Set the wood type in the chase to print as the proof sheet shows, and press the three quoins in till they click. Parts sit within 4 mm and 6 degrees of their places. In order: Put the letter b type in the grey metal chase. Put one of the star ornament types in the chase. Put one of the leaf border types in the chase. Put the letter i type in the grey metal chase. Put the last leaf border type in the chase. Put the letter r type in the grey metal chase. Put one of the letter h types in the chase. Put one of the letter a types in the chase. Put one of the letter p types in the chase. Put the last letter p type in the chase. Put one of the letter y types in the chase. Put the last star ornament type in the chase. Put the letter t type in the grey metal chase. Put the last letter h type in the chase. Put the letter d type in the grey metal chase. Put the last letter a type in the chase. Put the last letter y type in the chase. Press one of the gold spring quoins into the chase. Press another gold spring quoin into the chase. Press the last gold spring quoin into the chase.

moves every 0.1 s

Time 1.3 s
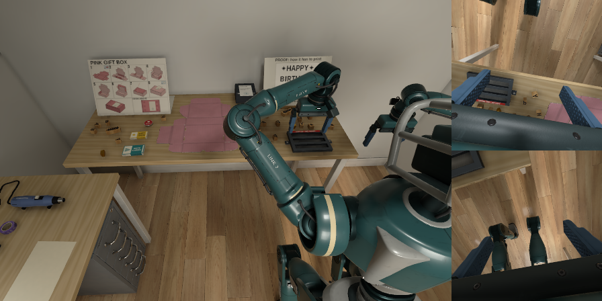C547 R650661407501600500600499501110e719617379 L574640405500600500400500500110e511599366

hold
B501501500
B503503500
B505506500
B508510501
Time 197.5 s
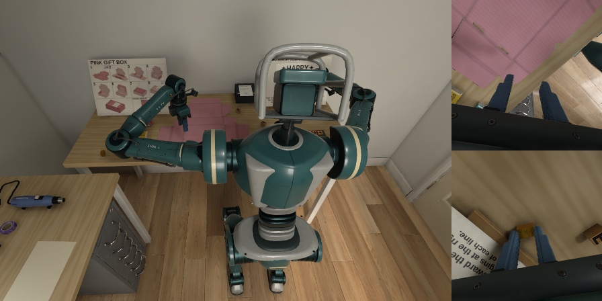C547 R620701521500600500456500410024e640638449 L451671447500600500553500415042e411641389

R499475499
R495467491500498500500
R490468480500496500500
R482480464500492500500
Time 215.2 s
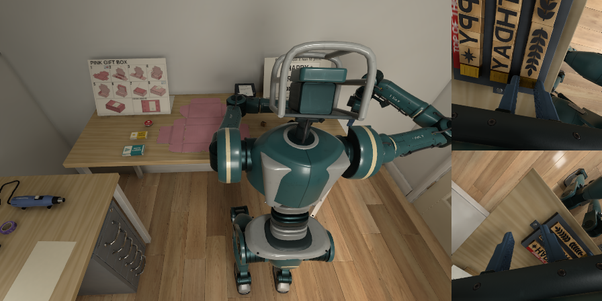C547 R643672455500600500453500412042e688635398 L586698445500600500504500400024e511647453

hold
L500509499499500500500
hold
hold
L500503499
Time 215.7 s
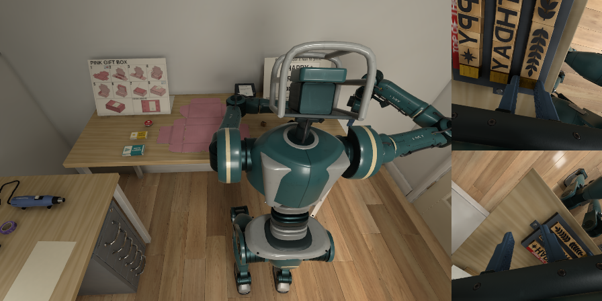C547 R643672455500600500453500412042e688636398 L586698445500600500504500400024e511648453

L500498499
L500497499
hold
hold
hold
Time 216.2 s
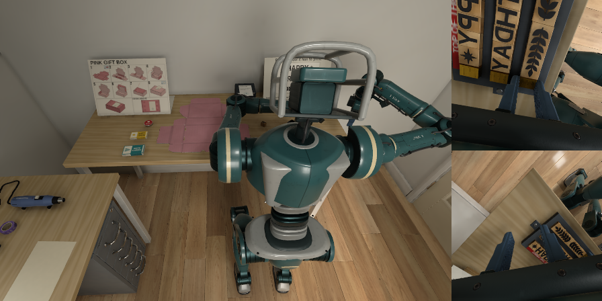C547 R643672455500600500453500412042e688636398 L586698445500600500504500400024e511648453

L500499499500500500510
L499499499500500500508
L499494500
L500487501
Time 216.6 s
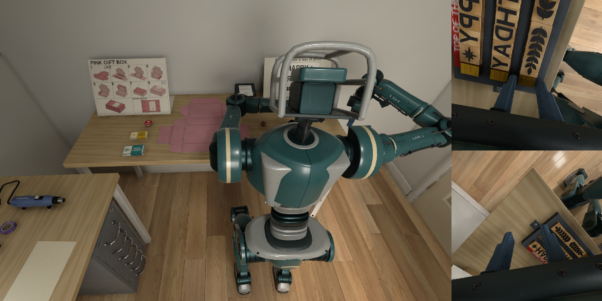C547 R643672455500600500453500412042e688635398 L585697445500600500504500400032e511647453

L501475501
L503464502500500500538
L510455506e511471498
L519450510e518459494
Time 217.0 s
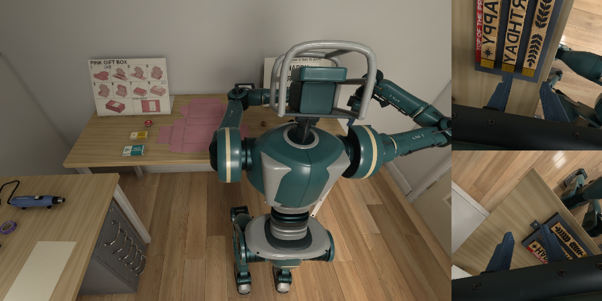C547 R643672455500600500453500412042e688635398 L588680446500600500504500400048e513639453

L524448513e525451489
L526449514e527452484
L521457511e523462484
L515470508e517472486
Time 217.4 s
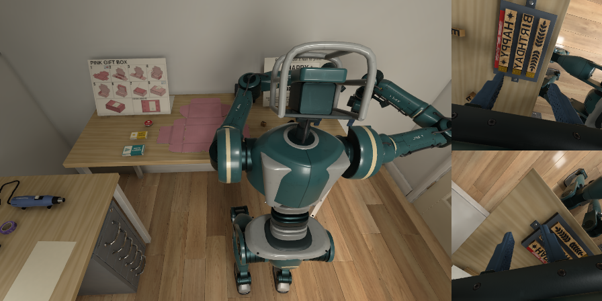C547 R643672455500600500453500412042e688636398 L598661450500600500504500400070e523620447

L508484505e509484491
hold
hold
hold
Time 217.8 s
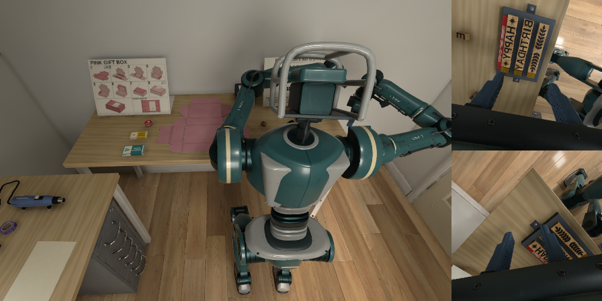C547 R643672455500600500453500412042e688636398 L599658451500600500504500400070e526616445

hold
hold
hold
hold
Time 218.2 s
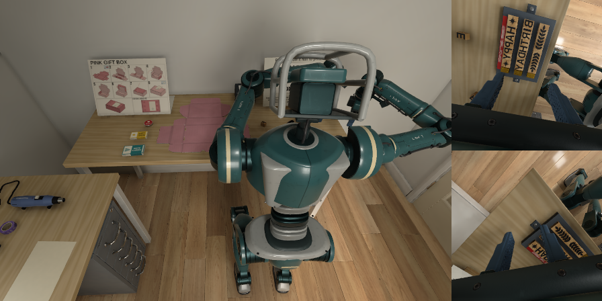C547 R643672455500600500453500412042e688636398 L599658451500600500504500400070e525616445

hold
hold
hold
hold
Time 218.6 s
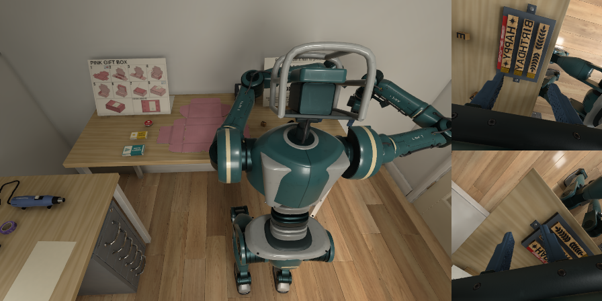C547 R643672455500600500453500412042e688636398 L599658451500600500504500400070e525616445

done
